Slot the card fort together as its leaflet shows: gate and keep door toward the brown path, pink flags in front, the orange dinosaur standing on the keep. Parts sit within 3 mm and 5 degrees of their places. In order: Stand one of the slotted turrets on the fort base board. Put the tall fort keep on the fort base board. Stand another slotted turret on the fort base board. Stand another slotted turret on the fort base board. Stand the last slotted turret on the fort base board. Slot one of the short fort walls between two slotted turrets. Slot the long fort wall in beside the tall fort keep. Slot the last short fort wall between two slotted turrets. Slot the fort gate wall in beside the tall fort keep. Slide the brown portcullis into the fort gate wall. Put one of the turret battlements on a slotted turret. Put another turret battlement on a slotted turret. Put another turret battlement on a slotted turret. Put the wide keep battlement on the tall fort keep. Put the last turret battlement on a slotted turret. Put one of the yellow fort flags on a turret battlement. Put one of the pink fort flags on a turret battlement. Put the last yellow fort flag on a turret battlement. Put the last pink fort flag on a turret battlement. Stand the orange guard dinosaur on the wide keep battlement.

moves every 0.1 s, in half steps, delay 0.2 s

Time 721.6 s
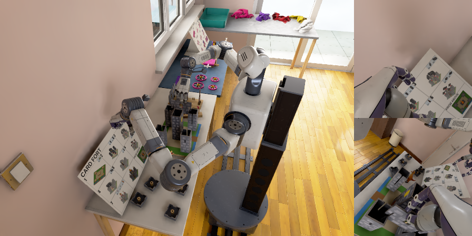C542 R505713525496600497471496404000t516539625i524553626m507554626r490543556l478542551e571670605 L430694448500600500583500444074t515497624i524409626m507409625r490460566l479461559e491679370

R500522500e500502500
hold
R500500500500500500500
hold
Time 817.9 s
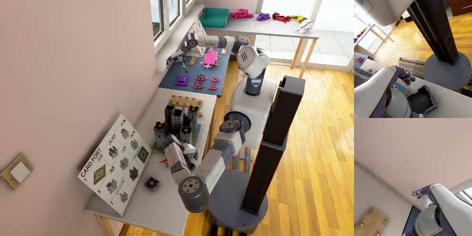C542 R493700609500600500403500524096t515487623i524604625m506606625r490540566l479539560e598663610 L509754443500600500420500439074t515497624i524409625m507409626r490459566l479461559e508687356

L500536500
L500528500t500495500i500505500m500505500
L500518500t500495500i500505500m500505500
L500512500t500495500i500505500m500505500
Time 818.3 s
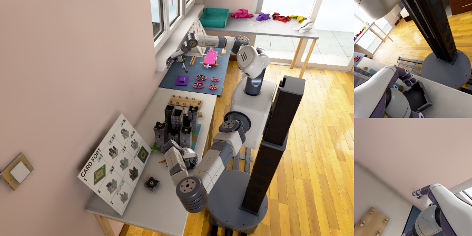C542 R493700609500600500403500524096t515487623i524604625m506606625r490540566l479539560e598663610 L509761443500600500420500440064t515493624i524414625m507414626r490459566l479461559e506689357

L500506500t499495500i500505500m500505500
Lt499500500i500505500m500505500
Lt500498500i500501500m500501499
L500502500t501493500i499502500m500502499r500500499l500499499
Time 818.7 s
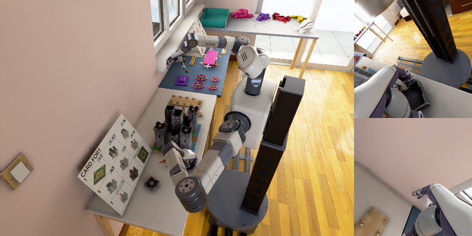C542 R493700609500600500403500524096t515487623i524604625m506606625r490540566l479539560e598663610 L509763443500600500420500440056t515490624i524419626m507419626r490459566l479461559e506690357

Lt501489500m500503499r500500497l501500497
L500502500i500503500l501500497
Li500504499m500505499r500500497l501500497
Lr500500497
Ll500500498
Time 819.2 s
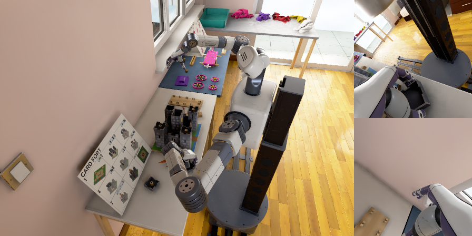C542 R493700609500600500403500524096t515487623i524604625m506606625r490540566l479539560e598663610 L509763443500600500420500439055t515488625i524419625m507419625r490459562l479461556e506690357

Li500504500r500500497l500500498
hold
L500490500r500499497l500499498
L500470500
L500444500
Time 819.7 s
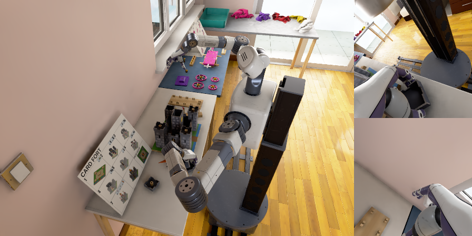C542 R493700609500600500403500524096t515487623i524604625m506606625r490540566l479539560e598663610 L509763443500600500420500440054t515488625i524419625m507419625r490459558l479460553e506690357

L500428500m499504500r499499499l500499499
L500420500
L500416500
L500416500
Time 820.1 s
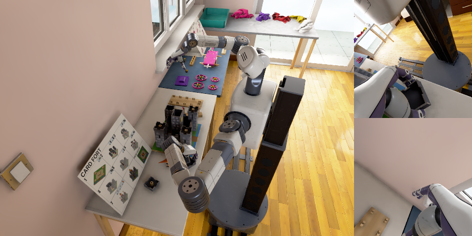C542 R493700609500600500403500524096t515487623i524604625m506606625r490540566l479539560e598663610 L509750443500600500420500439054t515488625i524419625m506419625r490458557l478459551e509687355

L500416500
L501416502
L500418503
L496418508500492500500
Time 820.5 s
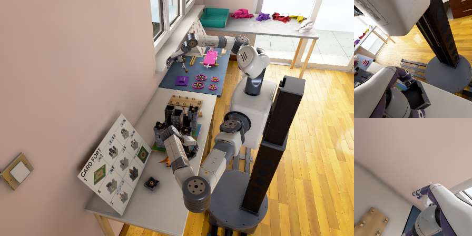C542 R493700609500600500403500524096t515487623i524604625m506606625r490540566l479539560e598663610 L509733443500600500420500439054t515488625i524419625m506419625r490458557l478459551e510684354

L491420521500480500500
L486432539500462500500
Re500502500 L478450558499444498500e475490516
L473466573500428500500
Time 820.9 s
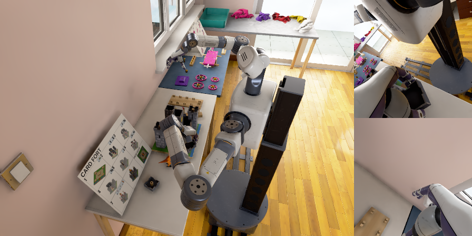C542 R493700609500600500403500524096t515487623i524604625m506606625r490540566l479539560e598663610 L507718447499600500428500430054t515488625i524419625m506419625r490458557l478459551e508683356

L471474580500422500500
L471480583502422499500
L466482587503422500500
L465482588501422502500e437478559
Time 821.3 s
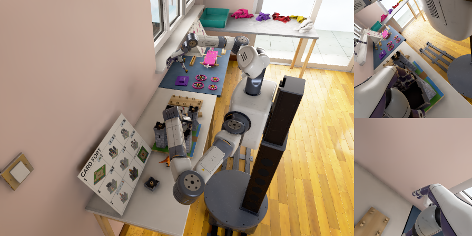C542 R493700609500600500403500524096t515487623i524604625m506606625r490540566l479539560e598664610 L502712462500600499471499404054t515488625i524419625m506419625r490458557l478459551e501681361

L467480591501420502500
L477480590501420502500
L487482587501420502500
L495482580501420502500
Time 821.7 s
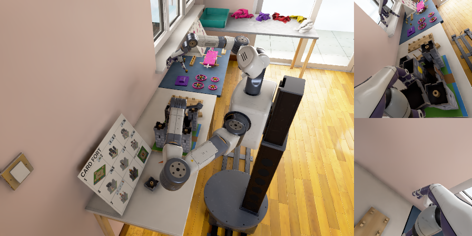C542 R493700609500600500403500524096t515487623i524604625m506606625r490540566l479539560e598664610 L496708479501600499523499403054t515488625i524419625m506419625r490458557l478459551e487676375

L498482575501420502500e444438637
L498480572500420503500e456430645
L499482569500422503500e471430648
L499488567500424503500
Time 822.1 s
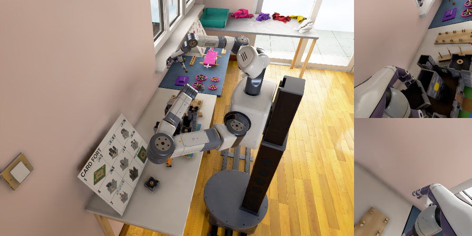C542 R492700609500600500403500524096t515487623i524604625m506606625r490540566l479539560e598664610 L495705494501600500569500428054t515488625i524419625m506419625r490458557l478459551e476665400

L499502561500428500500e498450636
L499518548500442500500e507456604
L499532527500466500500e509472560
L499532508e505492525
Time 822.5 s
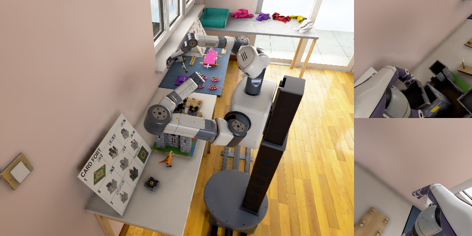C542 R493700609500600500403500524096t515487623i524604625m506606625r490540566l479539560e598664610 L495704506501600500595500468054t515488625i524419625m506419625r490458557l478459551e474655426

L499520498500496500500
hold
L500500500
hold
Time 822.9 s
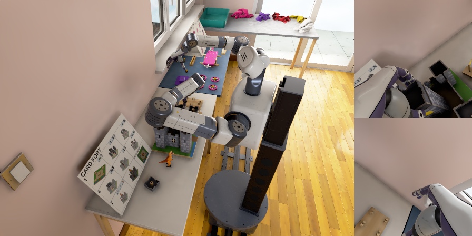C542 R492700609500600500403500524096t515487623i524604625m506606625r490540566l479539560e598664610 L494709507500600500597500474054t515488625i524419625m506419625r490458557l478459551e475654429

hold
L500504500498502501500
L498508501497502503500
L500512503495502504500
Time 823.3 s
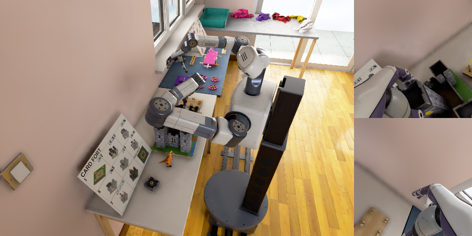C542 R493700609500600500403500524096t515487623i524604625m506606625r490540566l479539560e598664610 L495709507500600500596500474054t515488625i524419625m506419625r490458557l478459551e475654430

L500512503
L500512503t499491499i499504500m501504500r500499499l500499499
L500512500
L500514500
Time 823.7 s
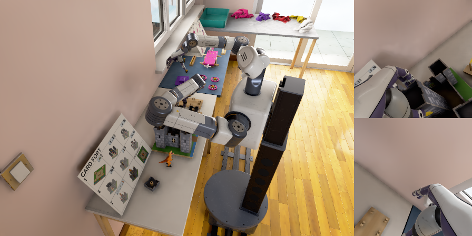C542 R493700609500600500403500524096t515487623i524604625m506606625r490540566l479539560e598664610 L494711507498600498596501473054t515488625i524419625m506419626r490458556l478459551e475654431

L500512500
L500508500
hold
hold
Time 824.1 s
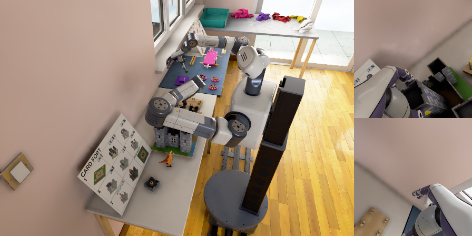C542 R493700609500600500403500524096t515487623i524604625m506606625r490540566l479539560e598664610 L494713507498600498596501473054t514488624i523419625m507418626r490457556l478458550e474656432

Lt502492499
hold
Lt501496500i500502500m500503500
Lt499500500i500499500m500499500
Lt499502500i500498500m500498500
Lt499504500i500496500m500495500
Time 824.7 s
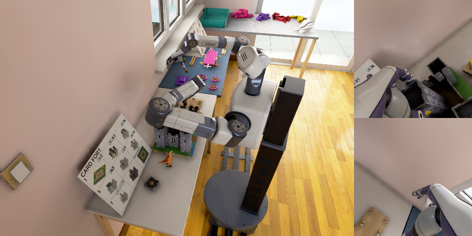C542 R493700609500600500403500524096t515487623i524604625m506606625r490540566l479539560e598664610 L494713507498600498596501473056t515489624i524418625m507418626r490457556l478458550e474656432

Lt500508500i500492500m500492500r500501502l500501501
Lt500506500i500494500r500503503l501502505
Lm499497499r500502506l500501504
Lr500501504l501501506
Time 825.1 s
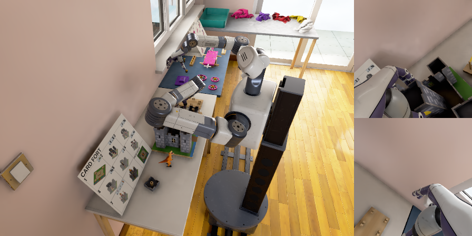C542 R493700609500600500403500524096t515487623i524604625m506606625r490540566l479539560e598664610 L494713507498600498596501473070t514496624i524411625m507410626r490459558l478459552e474656432

Lt501500500
Lr500500502l501501503
Lr500500502
Lr500500502l500500501
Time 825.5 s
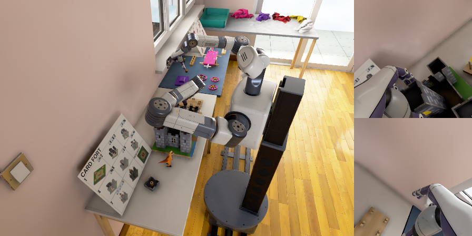C542 R493700609500600500403500524096t515487623i524604625m506606625r490540566l479539560e598664610 L494713507498600498596501473071t515496624i524410625m506410625r490460563l479461559e474656432

Lr500500502l500500501
Lr500500502
Lr500500502
L500496500
L500478500
L500456500
L496430493
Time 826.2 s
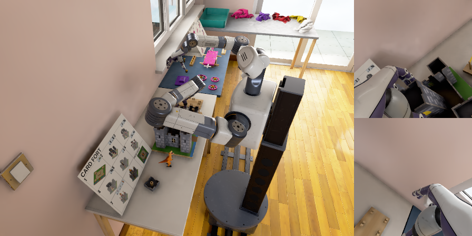C542 R492700609500600500403500524096t515487623i524604625m506606625r490540566l479539560e598664610 L494712507498600498596501473071t515496624i524410625m506410625r490460566l479461559e474655431

L492422481500502500500t500501500i500498500m500499500
L475450453500506500500e506488427
L459498424500510500500m500499500e499520391
L448536405502512499500e501548365
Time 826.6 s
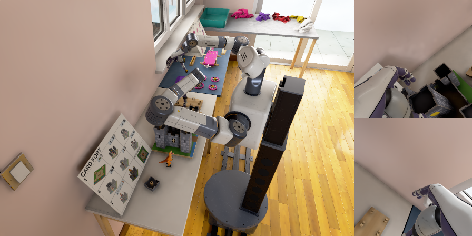C542 R493700609500600500403500524096t515487623i524604625m506606625r490540566l479539560e598664610 L493699503498600498596501471073t515497624i524409625m506409625r490460566l479461559e476650424

L447554403502510499500
L448560405502510499500
L449560407500510500500
L447558406500510500500
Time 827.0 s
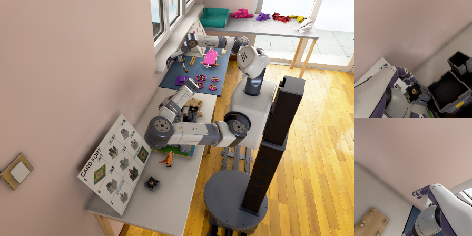C542 R492700609500600500403500524096t515487623i524604625m506606625r490540566l479539560e598664610 L482708485499600499593501464073t515497624i524409625m506409625r490460566l479461559e478662398

L445558405500510500500
L448556405500510500500
L453556398500510500500
L464554396500510500500
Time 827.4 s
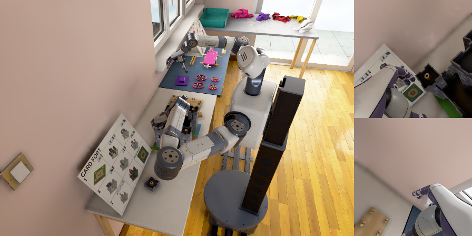C542 R492700609500600500403500524096t515487623i524604625m506606625r490540566l479539560e598664610 L472719466499600499591500458073t515497624i524409625m506409625r490460566l479461559e490675372

L475556393500510500500
L483556394500510500500
L485560392500510500500
L480558396502510499500e613524448
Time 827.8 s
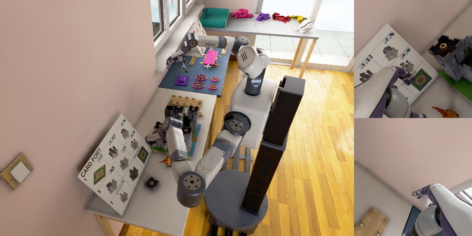C542 R493700609500600500403500524096t515487623i524604625m506606625r490540566l479539560e598664610 L466731445500600499587500451073t515497624i524409625m506409625r490460566l479461559e512684353

L474560399502510499500e598520461
L470560402500510500500e579512472
L473560413500510500500e558506485
L482556439e530500493
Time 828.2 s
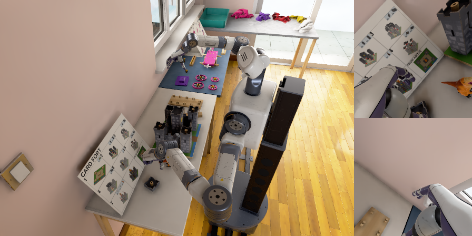C542 R493700609500600500403500524096t515487623i524604625m506606625r490540566l479539560e598664610 L462742426500600500584500446073t515497624i524409625m506409625r490460566l479461559e531687345

L490544469501504502500e512498498
L498530491
hold
hold
